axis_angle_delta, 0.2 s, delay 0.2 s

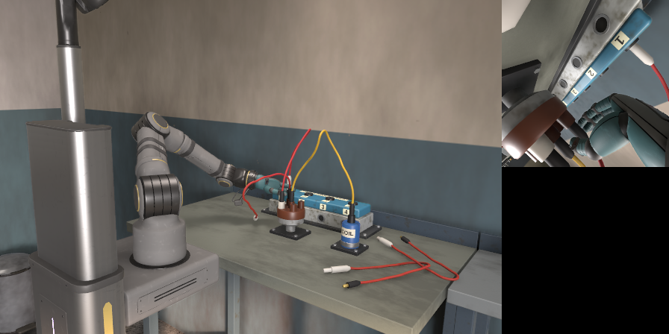R 513 -74 123, -18 -98 -10, 98 -17 -6, 19, tips 13 24 104, 18 55 105, 4 56 105. Base. Camera -560 -801 463, 76 62 -19, 64 -77 1

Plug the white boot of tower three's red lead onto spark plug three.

position: 0.6 3.0 0.7; rotation: 0.76 -0.48 -0.44 10.3; gripper: 2.0; thumb: 0.0 0.0 0.1; index: -0.1 0.0 0.0; middle: 0.0 0.0 0.0
base: 0.0 0.0 0.0
